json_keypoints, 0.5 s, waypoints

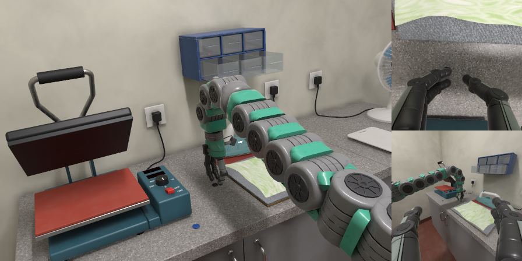R 314 -297 301, 77 64 -7, 64 -76 5, 126, tips 0 -75 146, 12 74 147, -12 74 147. L 814 73 39, 0 0 -100, -98 18 0, 20, tips 0 19 146, 12 -18 147, -12 -18 146. Camera 53 656 576, 78 -52 -35, -58 -81 -9
{"right": {"points": [222.0, -373.6, 309.4, 267.0, -241.1, 297.1, 360.9, -352.8, 304.8], "thumb": [0.0, -74.9, 145.6], "index": [11.5, 73.6, 146.7], "middle": [-11.5, 73.6, 146.7]}, "left": {"points": [814.4, 72.9, 158.7, 794.5, 76.5, 38.7, 834.2, 69.2, 38.7], "thumb": [0.0, 19.4, 145.6], "index": [11.5, -18.0, 146.8], "middle": [-11.5, -18.1, 146.3]}}

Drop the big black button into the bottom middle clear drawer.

{"right": {"points": [222.2, -373.1, 309.4, 267.2, -240.5, 297.1, 361.1, -352.2, 304.8]}, "left": {"points": [826.3, 71.0, 161.4, 810.7, 73.9, 40.8, 850.3, 66.7, 42.2], "thumb": [0.0, 19.7, 145.6], "index": [11.5, -18.0, 146.7], "middle": [-11.5, -18.0, 146.2]}}
